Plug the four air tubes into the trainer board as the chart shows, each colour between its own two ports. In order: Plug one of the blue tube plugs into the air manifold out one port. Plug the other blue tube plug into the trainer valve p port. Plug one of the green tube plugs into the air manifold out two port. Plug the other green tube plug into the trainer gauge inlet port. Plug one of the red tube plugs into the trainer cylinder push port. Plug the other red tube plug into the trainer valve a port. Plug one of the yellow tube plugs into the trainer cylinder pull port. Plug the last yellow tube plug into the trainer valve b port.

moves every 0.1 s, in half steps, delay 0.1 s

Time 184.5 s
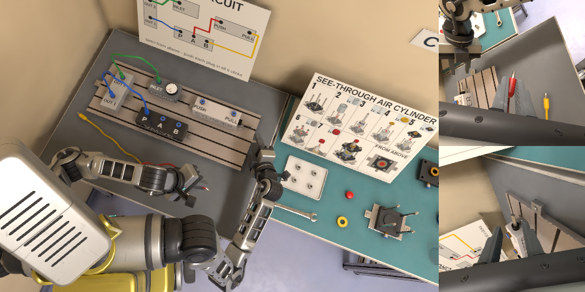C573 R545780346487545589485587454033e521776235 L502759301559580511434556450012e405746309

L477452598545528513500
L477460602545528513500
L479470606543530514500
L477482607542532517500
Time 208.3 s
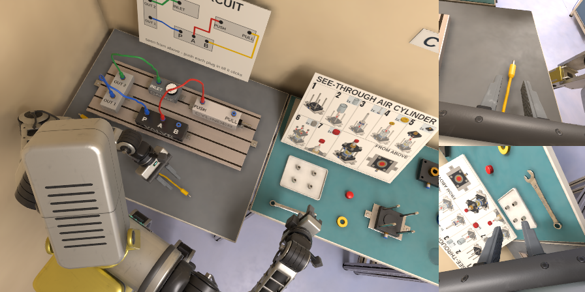C573 R582762283538570561449571451033e532773205 L478787305561568459444500417033e373751336

L500498500
hold
hold
L516512488500500500495
L535526477501500502500
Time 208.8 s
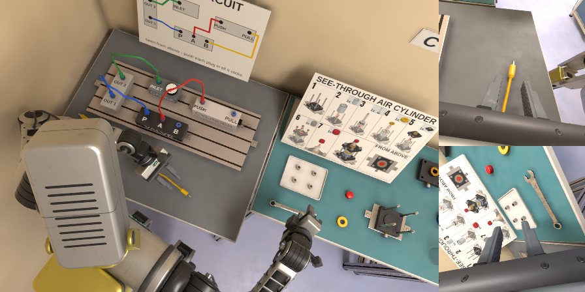C573 R582762283538570561449571451033e532773205 L478786305561568459444500417033e373751336

L539536472
L534534475
L522526482500502500500
L512514493
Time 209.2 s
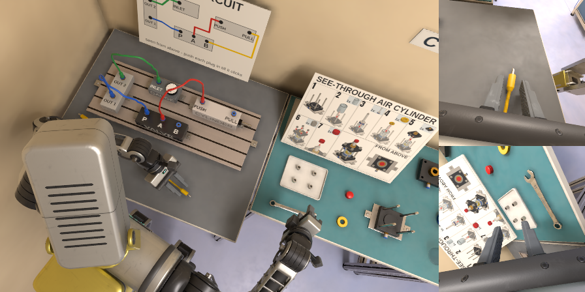C573 R582762283538570561449570451033e532773205 L486793300560568459444500417028e382759334

L503506498500500500500
hold
hold
L500500500500500500472
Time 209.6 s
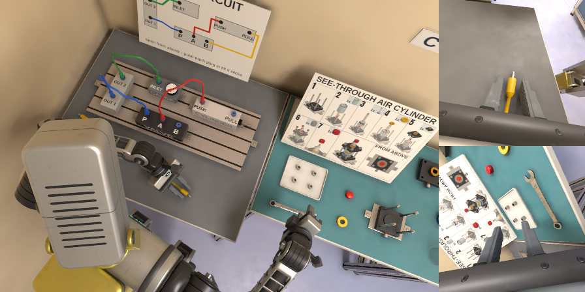C573 R582762283538570561449571451033e532773205 L487795298560568458443500418028e383760334

hold
hold
hold
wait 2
L507484500509504499500
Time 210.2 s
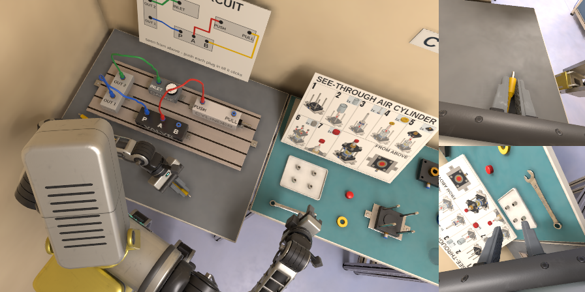C573 R582762283538570561449571451033e532773205 L487795298560568458443500418012e383760334

L520466498519508500500
L546456496533514504500
L572456497543518505500
L594458502548522506500
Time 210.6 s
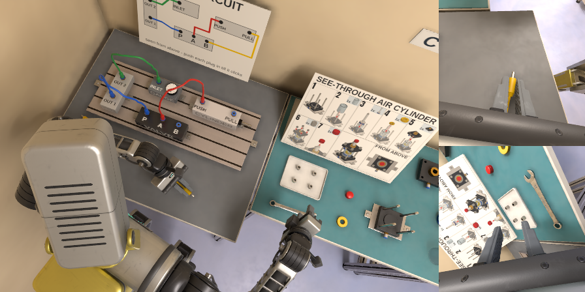C573 R582762283538570561449571451033e532773205 L492789298557574465438510422012e392760337

L605462508548524506500
L607464516548524506500
L603468525546524507500
L591468536547524509500
